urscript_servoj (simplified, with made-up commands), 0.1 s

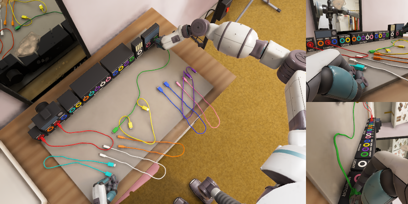R joints 67 61 -54 81 117 -33 -117, 846 -428 65, 76 -3 -65, 7 100 5, 2, tips 22 43 153, 24 75 155, 9 56 79. L joints 2 14 19 125 65 -65 -14, 484 238 -6, 14 -57 -81, -94 18 -28, 0, tips 48 -79 126, 30 -53 80, 8 -50 80. Torso joints 482. Base. Camera 374 84 1095, 22 -22 -95, -70 -71 0
right: servoj([1.1654, 1.0582, -0.9358, 1.4051, 2.0476, -0.5773, -2.0341])
right: rq_move(251)
right: set_thumb([0.022, 0.043, 0.153])
right: set_index([0.024, 0.075, 0.155])
right: set_middle([0.009, 0.056, 0.079])
left: servoj([0.0323, 0.2443, 0.3259, 2.1893, 1.1331, -1.1310, -0.2465])
left: rq_move(255)
left: set_thumb([0.048, -0.079, 0.126])
left: set_index([0.030, -0.053, 0.080])
left: set_middle([0.008, -0.050, 0.080])
set_torso([0.482])
set_base([0.000, 0.000, 0.0000])

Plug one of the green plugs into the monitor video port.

right: servoj([1.1926, 1.0378, -0.9573, 1.3668, 2.0596, -0.5837, -2.0512])
right: rq_move(255)
right: set_thumb([0.025, 0.072, 0.142])
right: set_index([0.029, 0.045, 0.143])
left: servoj([0.0354, 0.2386, 0.3232, 2.1625, 1.1502, -1.1285, -0.2545])
left: set_thumb([0.047, -0.079, 0.126])
left: set_middle([0.008, -0.049, 0.082])
set_base([0.000, 0.000, 0.0004])
